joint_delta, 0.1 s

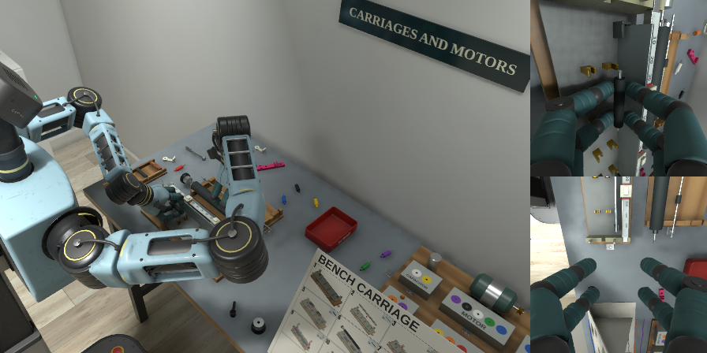R joints 108 54 -95 109 -77 96 -125, 443 -211 241, 0 0 -100, 100 -1 0, 44, tips 18 -30 131, 19 30 131, -19 30 131, -19 -30 131. L joints 82 21 -109 125 -147 91 112, 411 20 77, 64 0 -77, 77 -1 64, 8, tips 19 13 130, 19 -11 131, -19 -12 131, -19 12 131. Torso joints 703. Base. Camera -88 -815 1039, 54 52 -66, 70 -71 3

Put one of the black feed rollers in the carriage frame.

R500500500500500500500501t500500500i500500500m500500500r500500500 L498501498499497497500492t500496499i500506497m500508498r500493497 B500500500
